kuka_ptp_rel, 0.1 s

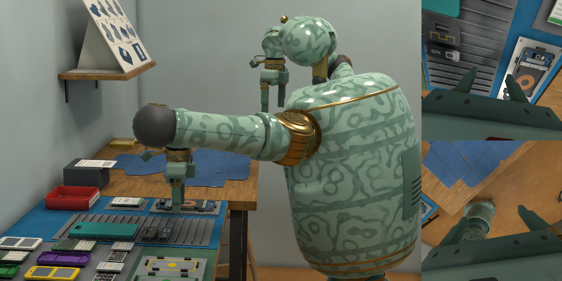R joints 136 63 -85 125 -111 137 -165, 393 -267 233, 0 0 -100, 0 -100 0, 110. L joints 126 58 -114 132 121 -94 125, 421 236 43, 0 0 -100, 44 -90 0, 64. Torso joints 181. Base. Camera -394 1418 548, 51 -83 -23, -85 -52 1

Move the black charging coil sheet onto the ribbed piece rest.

L: PTP_REL {A1 -0.69, A2 -4.42, A3 0.64, A4 -2.04, A5 0.10, A6 1.15, A7 1.74}
